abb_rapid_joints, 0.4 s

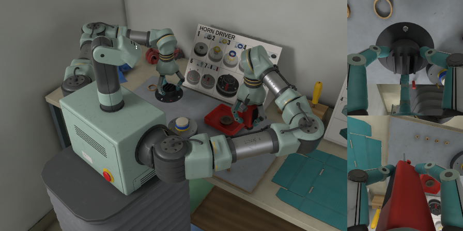R joints 90 38 -72 111 -133 136 123, 449 -171 1053, -1 0 -100, 17 99 0, 41, tips 0 -28 144, 26 13 145, -25 13 145. L joints 92 51 -98 101 -122 101 -31, 501 291 931, 1 1 -100, 64 -77 0, 59, tips 0 36 146, 32 -19 146, -34 -20 146. Torso joints 372. Base. Camera -456 -784 1986, 51 57 -64, 71 -70 -5
T_ROB_R: MoveAbsJ [90.4,38.0,-72.1,111.3,-133.5,135.8,123.5], vmax, fine, tool0;
T_ROB_R: g_MoveTo 41.1;
T_ROB_R: Set_thumb [0.0,-28.0,144.3];
T_ROB_R: Set_index [25.9,13.1,144.7];
T_ROB_R: Set_middle [-25.5,13.1,144.8];
T_ROB_L: MoveAbsJ [91.9,50.9,-97.7,101.0,-121.9,100.7,-31.1], vmax, fine, tool0;
T_ROB_L: g_MoveTo 59.3;
T_ROB_L: Set_thumb [0.0,36.5,145.6];
T_ROB_L: Set_index [32.3,-19.3,145.8];
T_ROB_L: Set_middle [-33.6,-19.7,145.9];
Set_torso [372.2];
Set_base [0.0,0.0,0.0];

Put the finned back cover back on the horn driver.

T_ROB_R: MoveAbsJ [90.5,38.0,-72.0,111.3,-133.4,135.9,123.4], vmax, fine, tool0;
T_ROB_R: g_MoveTo 26.1;
T_ROB_R: Set_thumb [0.0,-3.9,133.1];
T_ROB_R: Set_index [-7.5,-5.0,123.8];
T_ROB_R: Set_middle [8.5,-3.9,124.7];
T_ROB_L: MoveAbsJ [90.8,43.1,-94.7,114.1,-124.3,104.0,-11.6], vmax, fine, tool0;
T_ROB_L: g_MoveTo 44.7;
T_ROB_L: Set_thumb [0.0,7.9,133.8];
T_ROB_L: Set_index [-3.1,1.5,126.7];
T_ROB_L: Set_middle [3.6,3.0,125.9];
